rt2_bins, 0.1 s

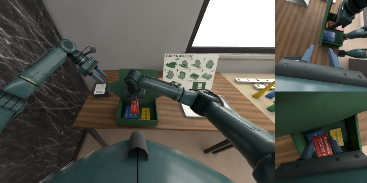R 477 13 122, 23 -3 -97, -11 -99 0, 49. L 542 201 238, -6 -60 -80, -100 6 3, 46. Base. Head 0 45. Camera 111 0 564, 71 0 -71, 0 -100 0

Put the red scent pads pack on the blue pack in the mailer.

0 129 137 127 128 128 133 151 128 128 128 128 128 128 149 128 128 128 128 128
